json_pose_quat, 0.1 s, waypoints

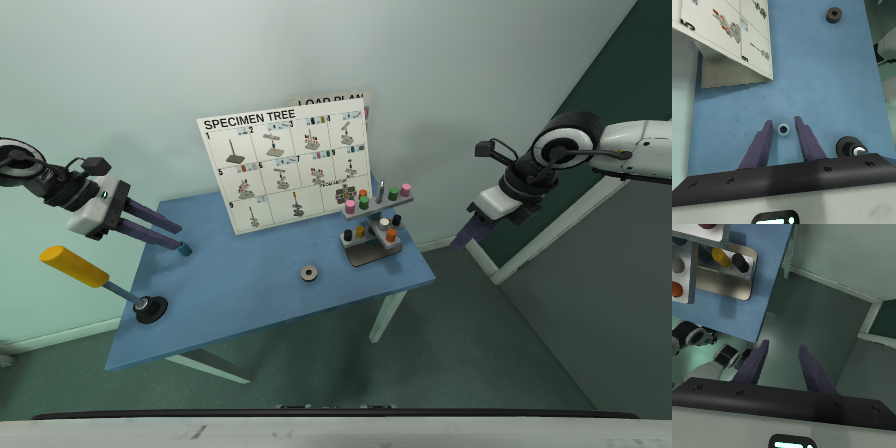R 450 -302 892, 8 4 -100, 44 -90 0, 56. L 474 392 875, 14 -40 -90, -94 -34 0, 41. Base. Head 0 50. Camera 147 0 1308, 65 0 -76, 0 -100 0
{"right": {"position": [0.450, -0.302, 0.892], "rotation": [0.008, -0.973, -0.227, -0.045], "gripper": 0.056}, "left": {"position": [0.474, 0.392, 0.875], "rotation": [0.127, 0.800, -0.558, 0.178], "gripper": 0.041}, "base": [0.000, 0.000, 0.000], "head": [-0.001, 0.870]}

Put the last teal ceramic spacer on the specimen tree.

{"left": {"position": [0.475, 0.398, 0.865], "rotation": [0.124, 0.801, -0.558, 0.177]}, "head": [-0.005, 0.866]}
